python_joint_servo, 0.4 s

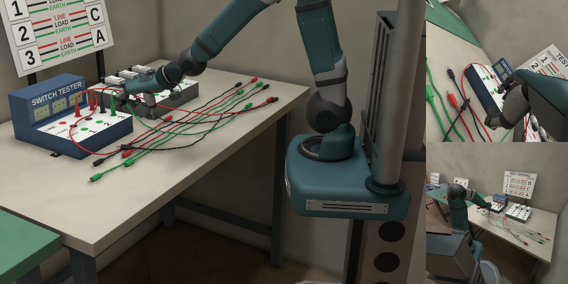R joints 10 7 130 -12 -8, 574 -82 96, 30 -14 -94, 95 -5 31, 19, tips 17 23 107, 17 71 107, 6 44 74. Torso joints 477. Base. Camera 203 1272 667, 10 -90 -43, -99 -11 -1
arm.servo_j([0.178, 0.124, 2.265, -0.215, -0.146])
arm.gripper.move(0.019)
arm.move_thumb(0.017, 0.023, 0.107)
arm.move_index(0.017, 0.071, 0.107)
arm.move_middle(0.006, 0.044, 0.074)
torso.move(0.477)
base.move(0.000, 0.000, 0.000)

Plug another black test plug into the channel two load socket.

arm.servo_j([0.197, 0.065, 2.347, -0.160, 0.133])
arm.move_thumb(0.016, 0.023, 0.107)
arm.move_middle(0.006, 0.044, 0.073)
